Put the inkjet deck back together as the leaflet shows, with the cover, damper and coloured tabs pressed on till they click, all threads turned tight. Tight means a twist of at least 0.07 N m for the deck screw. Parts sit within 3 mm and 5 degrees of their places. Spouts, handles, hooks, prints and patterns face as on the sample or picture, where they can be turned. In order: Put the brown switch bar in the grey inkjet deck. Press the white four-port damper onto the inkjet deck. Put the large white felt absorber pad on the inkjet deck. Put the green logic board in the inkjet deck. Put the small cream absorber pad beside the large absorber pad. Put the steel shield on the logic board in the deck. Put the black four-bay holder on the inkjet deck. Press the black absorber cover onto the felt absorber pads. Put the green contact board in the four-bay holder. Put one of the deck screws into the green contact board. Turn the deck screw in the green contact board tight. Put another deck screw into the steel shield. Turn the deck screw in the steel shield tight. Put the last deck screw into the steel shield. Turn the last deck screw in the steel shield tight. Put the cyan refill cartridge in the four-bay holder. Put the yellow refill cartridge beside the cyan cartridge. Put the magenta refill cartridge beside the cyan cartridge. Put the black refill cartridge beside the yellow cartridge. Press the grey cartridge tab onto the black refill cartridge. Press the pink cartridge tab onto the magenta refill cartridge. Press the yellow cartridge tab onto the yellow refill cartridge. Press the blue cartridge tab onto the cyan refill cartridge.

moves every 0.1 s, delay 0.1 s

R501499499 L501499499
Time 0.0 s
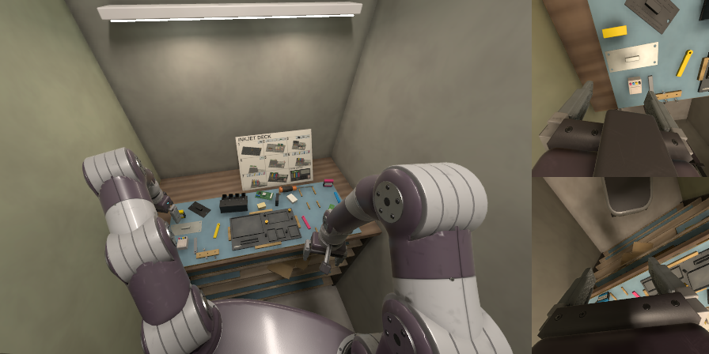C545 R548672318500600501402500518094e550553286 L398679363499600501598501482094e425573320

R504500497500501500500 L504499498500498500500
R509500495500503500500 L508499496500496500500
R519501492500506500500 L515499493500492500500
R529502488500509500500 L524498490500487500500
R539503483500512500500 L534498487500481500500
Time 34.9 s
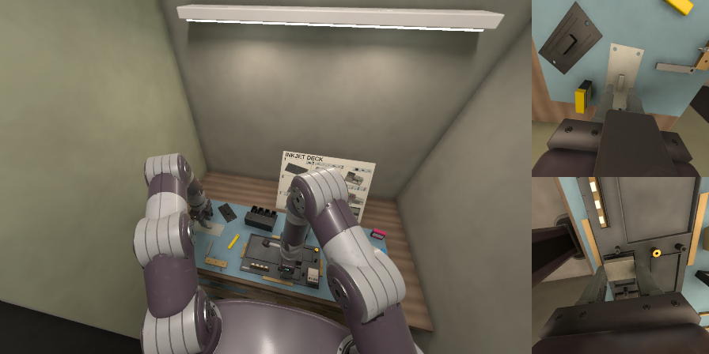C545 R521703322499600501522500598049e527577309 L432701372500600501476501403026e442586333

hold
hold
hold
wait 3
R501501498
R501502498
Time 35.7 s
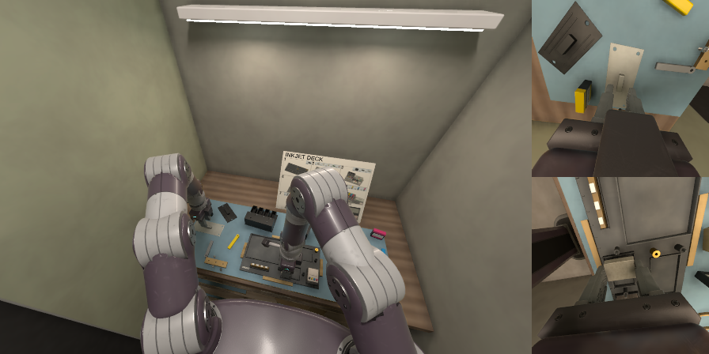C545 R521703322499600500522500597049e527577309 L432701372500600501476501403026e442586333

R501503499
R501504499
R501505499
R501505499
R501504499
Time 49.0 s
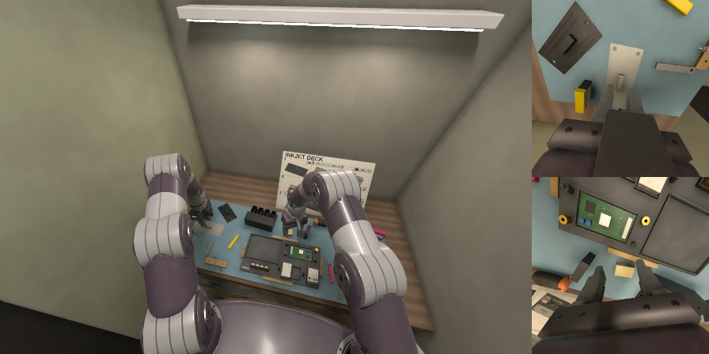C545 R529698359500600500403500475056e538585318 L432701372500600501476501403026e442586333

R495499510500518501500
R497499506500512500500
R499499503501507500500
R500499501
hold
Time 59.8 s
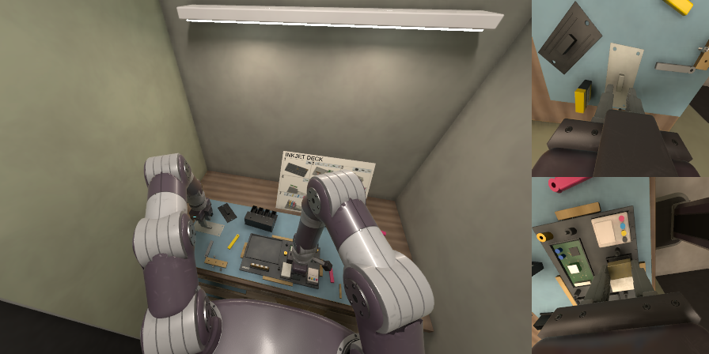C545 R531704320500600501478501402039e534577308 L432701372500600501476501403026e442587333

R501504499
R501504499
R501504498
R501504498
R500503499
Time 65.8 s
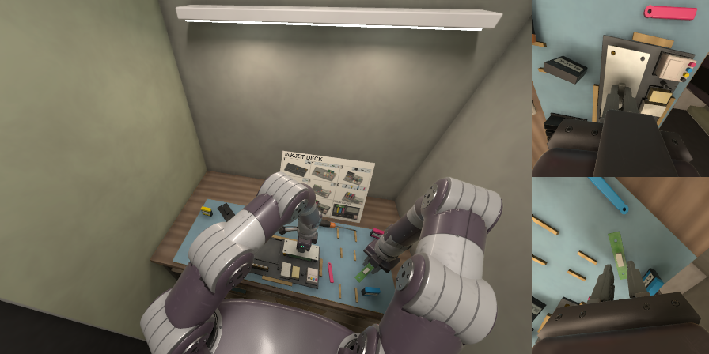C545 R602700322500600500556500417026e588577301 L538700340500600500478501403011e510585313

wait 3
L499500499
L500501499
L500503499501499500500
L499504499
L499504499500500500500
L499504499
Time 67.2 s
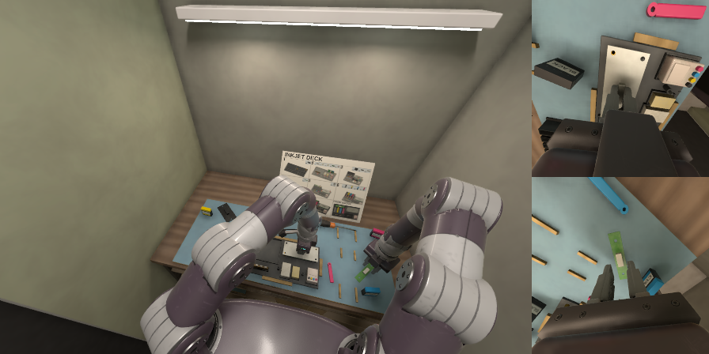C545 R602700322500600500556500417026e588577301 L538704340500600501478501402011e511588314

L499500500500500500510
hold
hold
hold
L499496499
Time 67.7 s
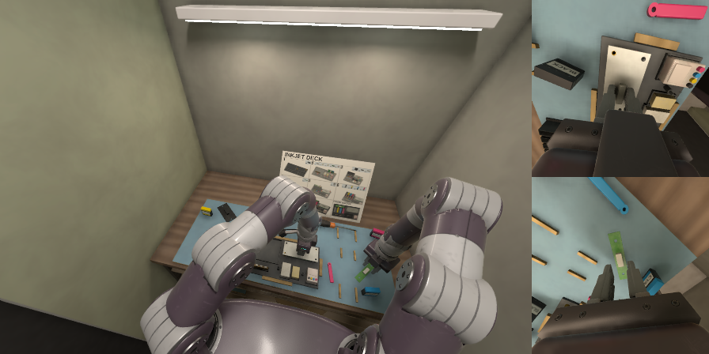C545 R602700322500600500556500417026e588577301 L538705340500600501478501402021e511588314

L499491499
L497483501500500500535
L492475504
L484475510500501500500
L473482519500502500500
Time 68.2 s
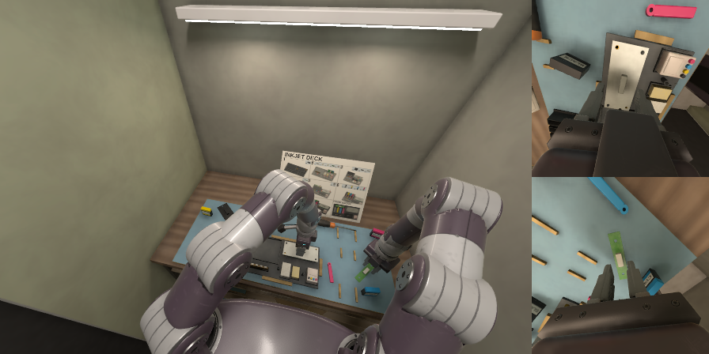C545 R601700322500600500556500417026e588577301 L536696342500600501478501402056e508583313

L465490527500502500500
L460495530500502500500
L458498531500503500500
L458498532500503501500
L458498532501502501500
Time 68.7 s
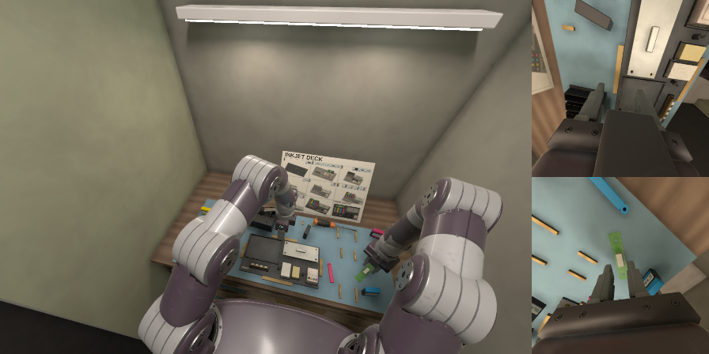C545 R602700322500600500556500417026e588577301 L516693357501600500473501404056e496579320

L458498532501502500500
L460499529501503500500
L466499526
L473499520500502501500
L482499513
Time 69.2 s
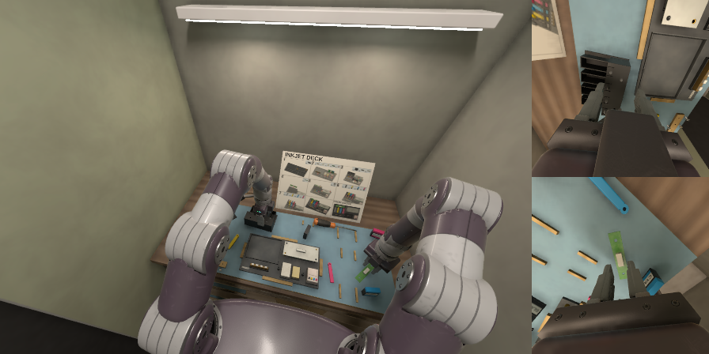C545 R602700321500600500556500417026e588577301 L497692373501600501470501405056e483581329

L490499507
L495499503501500500500
hold
hold
hold
hold
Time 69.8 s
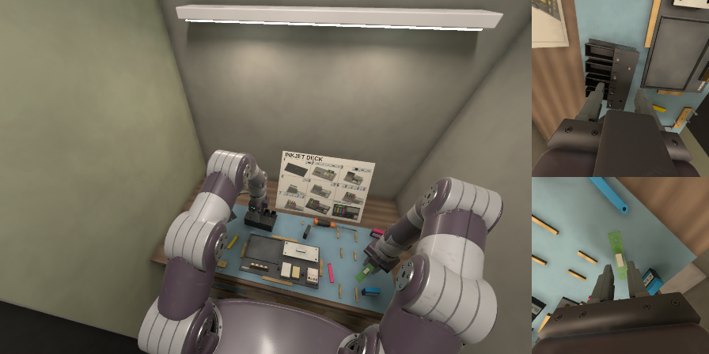C545 R602700321500600500556500417026e588577301 L493692376500600501469501405056e479582331

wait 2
L499505499
L499511499
L499518499
L499522499
L499520499
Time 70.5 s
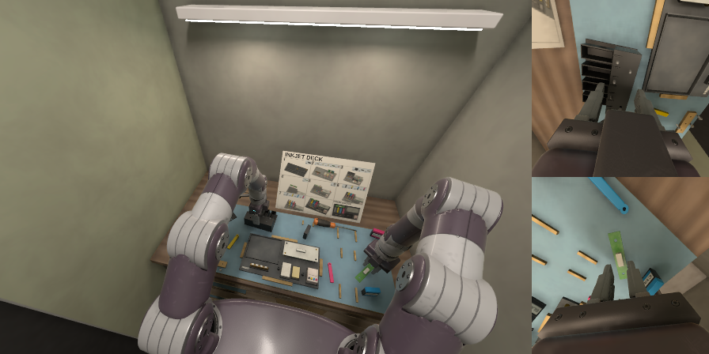C545 R602700321500600500556500417026e588577301 L493698376500600501469501405056e480586332

L499513499
L500505499
hold
L499499499
L499499499500501500460
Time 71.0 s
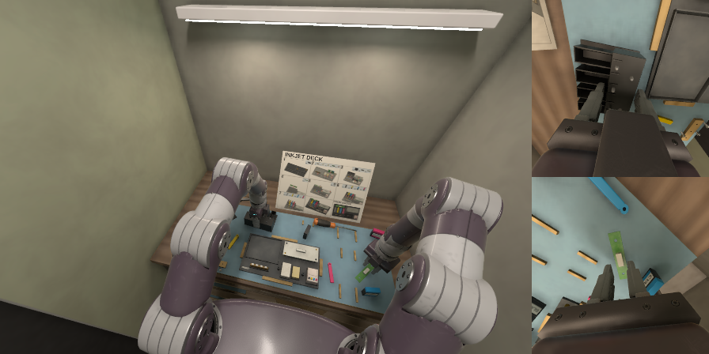C545 R602700321500600500556500417026e588577301 L493703376500600501469501405056e480590334

L499499499500501500460
L499499499500500500460
L499499499500499500490
L499499499500500500490
L499499499500500500490
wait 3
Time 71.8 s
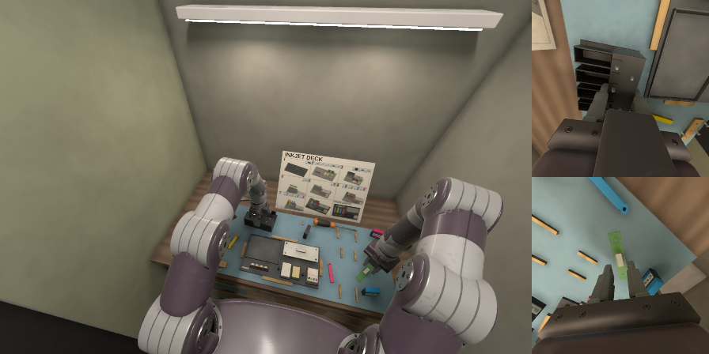C545 R602700321500600500556500417026e588577301 L493703376500600501468501405041e480590334

hold
L500493500
L500487499500499500500
L500484498500493500500
L500484495500487500500
L501488493500479500500
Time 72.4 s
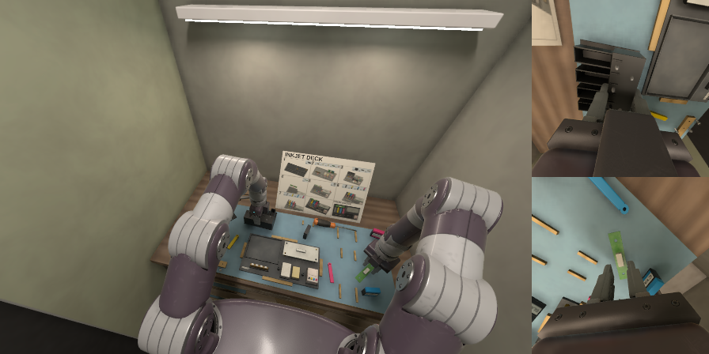C545 R602700321500600500556500417026e588577301 L493698375500600501475501403041e480587333

L502494491500472500500
L502497491500469500500
L502497492500468500500
L502497491500468500500
L502497490500468500500
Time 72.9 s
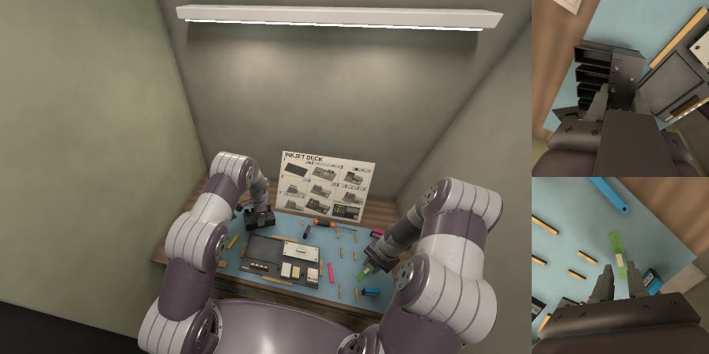C545 R602700321500600500556500417026e588577301 L494695371500600501529501404041e481583330

L501496490500468500500
L502496491500467500500
L502497491500467499500
L502497491500467499500
L502497490500467500500
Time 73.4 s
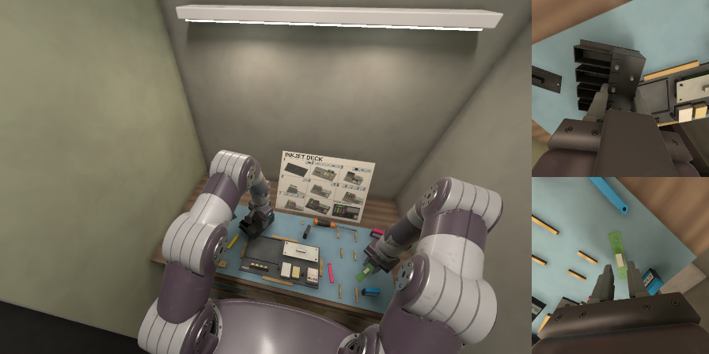C545 R602700321500600500556500417026e588577301 L496694367500600501579501439041e482581328

L502497490500468500500
L502496491500468500500
L502497491500468500500
L502497491500467500500
L501497491500467500500
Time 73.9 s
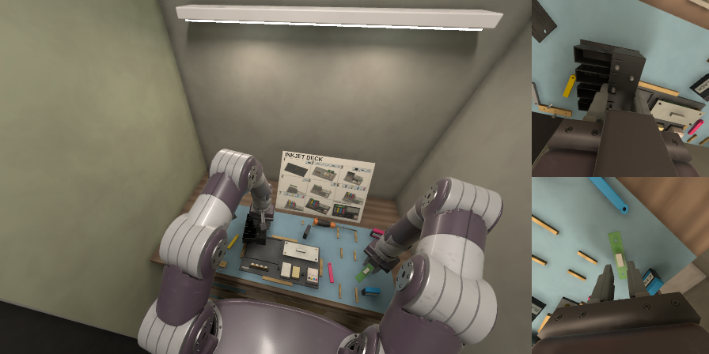C545 R602700321500600500556500417026e588577301 L497693362500600501600500495041e483578326

L501497490500467500500
L502496491500467500500
L502496491500467500500
L502497490500468500500
L502497491501468500500
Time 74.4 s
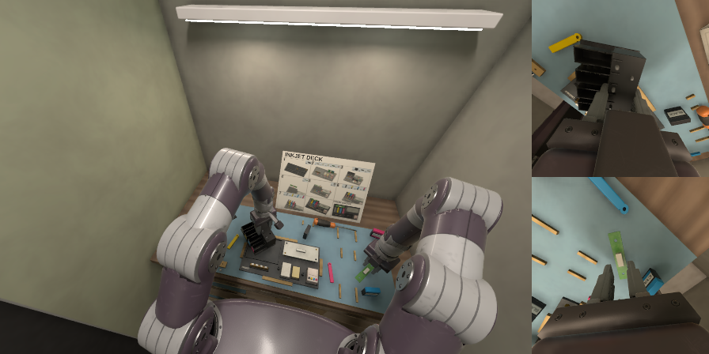C545 R602700321500600500556500417026e588577301 L499692357500600501584500555041e484576323

L501497491500468500500
L501497490500468500500
Re500501500 L502497491500468500500e503495499
L502501492500473500500
L501506494500479500500
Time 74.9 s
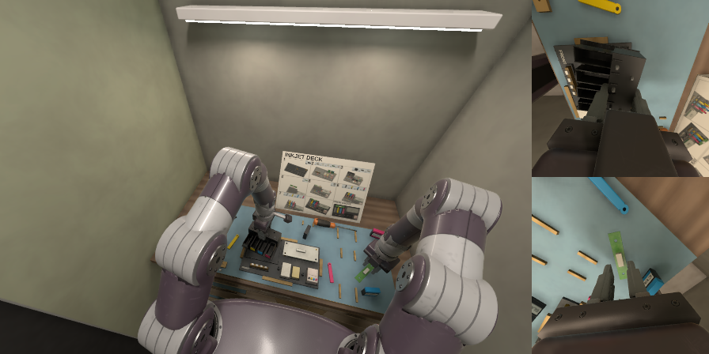C545 R602701322500600500556500417026e588578301 L500692353500600501539500592041e485574321

L500511496501487500500
L499512498501494499500
L499508498
L499503499
L499500499
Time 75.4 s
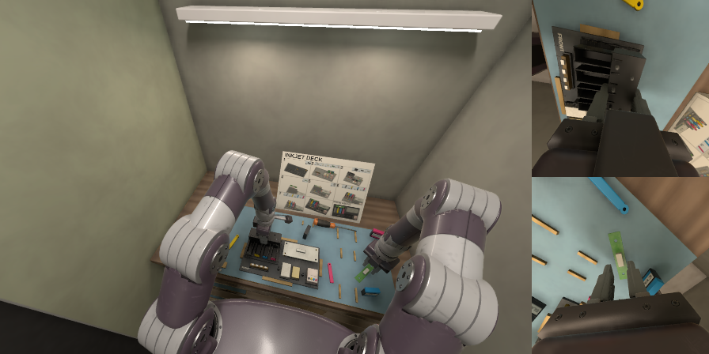C545 R602701321500600500556500417026e588578301 L500697352500600501523499597041e487577323

hold
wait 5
L499500499
L499502500
L500503500500499500500
L500504499
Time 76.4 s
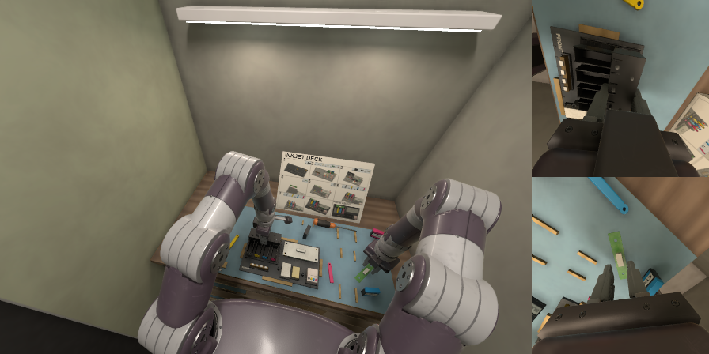C545 R602701322500600500556500417026e588578301 L500698352500600501523499597041e487578323

L499504499500500500500
L499504499
L499504499
L499504499
L499503499
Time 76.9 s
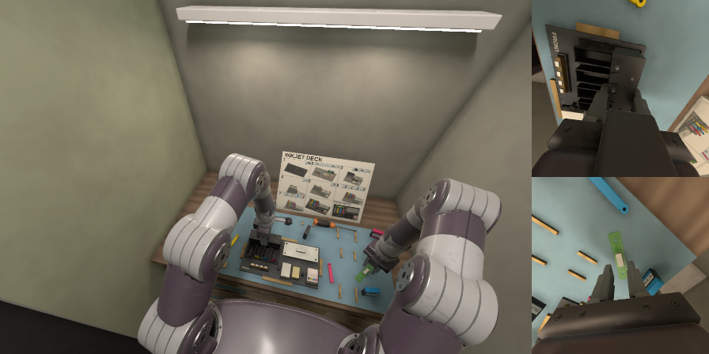C545 R602701322500600500556500417026e588578301 L501701352500600501522499598041e488580324

hold
hold
L499500499500500500510
hold
hold
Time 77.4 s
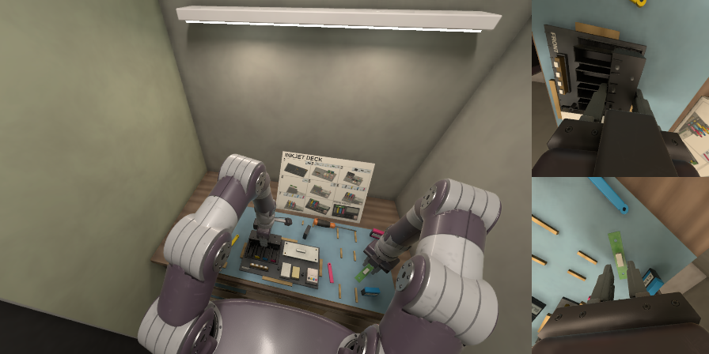C545 R602701322500600500556500417026e588578301 L500702352500600501522499597051e488581325

hold
L499496499
L499490499
L499481500
L497471501500501500500
L492471505500503500474
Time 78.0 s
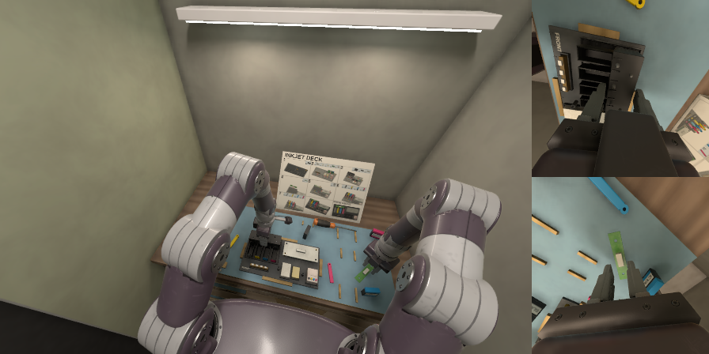C545 R602701321500600500556500417026e588578301 L500698352500600501522499597051e487578323

L485481511500506500500
L476494520500510500500
L466504527500514501500
L461509531500516501500
L458510533500517500500
